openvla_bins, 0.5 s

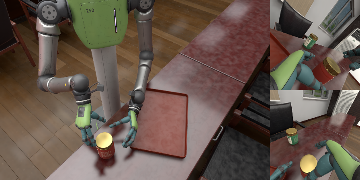R -155 178 838, 43 69 58, -28 72 -63, 96, tips 15 -12 123, 23 106 124, 6 106 125, -10 40 67, -21 39 60. L -81 213 938, -79 59 -18, -58 -62 53, 96, tips 15 12 123, 21 -106 124, 4 -106 125, -13 -107 122, -28 -104 102. Camera 1696, 0 -65 -76

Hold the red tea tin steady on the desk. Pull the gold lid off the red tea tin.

139 152 151 128 128 128 255 128 128 128 128 128 128 128 128 128 128 128 128 128 128 128 92 156 119 128 128 128 255 128 128 128 128 128 128 128 128 128 128 128 128 128 128 128
